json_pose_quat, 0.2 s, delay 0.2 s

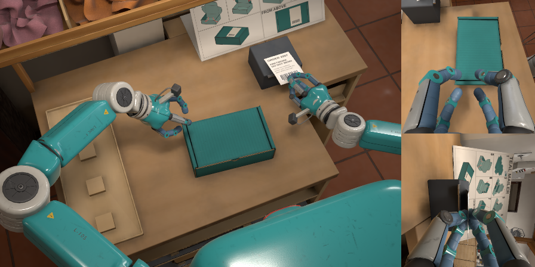R 531 -216 101, 96 24 -18, 29 -68 67, 0, tips 0 -6 123, 7 0 123, 0 7 123, -7 0 123. L 486 115 159, -5 -64 -77, -75 -49 45, 32, tips 0 23 123, 22 0 123, 0 -22 123, -22 0 123. Base. Camera -56 225 1168, 43 -13 -89, -33 -94 -2
{"right": {"position": [0.531, -0.216, 0.101], "rotation": [0.159, 0.675, 0.364, 0.622], "gripper": 0.000, "thumb": [0.000, -0.006, 0.123], "index": [0.007, 0.000, 0.123], "middle": [0.000, 0.007, 0.123], "ring": [-0.007, 0.000, 0.123]}, "left": {"position": [0.486, 0.115, 0.159], "rotation": [0.319, 0.854, -0.393, 0.118], "gripper": 0.032, "thumb": [0.000, 0.023, 0.123], "index": [0.022, 0.000, 0.123], "middle": [0.000, -0.022, 0.123], "ring": [-0.022, 0.000, 0.123]}, "base": [0.000, 0.000, 0.000]}

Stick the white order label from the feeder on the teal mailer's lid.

{"right": {"position": [0.488, -0.217, 0.135], "rotation": [0.141, 0.705, 0.371, 0.588], "thumb": [0.000, 0.002, 0.118], "index": [-0.005, 0.000, 0.116], "middle": [0.000, -0.004, 0.117], "ring": [0.004, 0.000, 0.116]}, "left": {"index": [0.023, 0.000, 0.123]}}
